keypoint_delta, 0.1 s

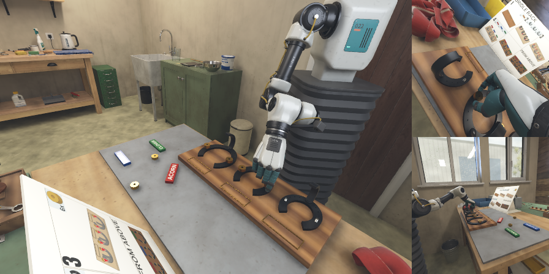R 204 390 427, 1 100 0, -41 0 -91, 14, tips 15 27 124, 15 68 125, 6 45 70, -10 41 63, -22 41 56. Base. Camera 447, 2 50 87, 100 -5 0

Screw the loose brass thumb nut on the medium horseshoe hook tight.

R500500500498500496501500504t486504500i513496500m500500499r500500500l500500500 B500500500
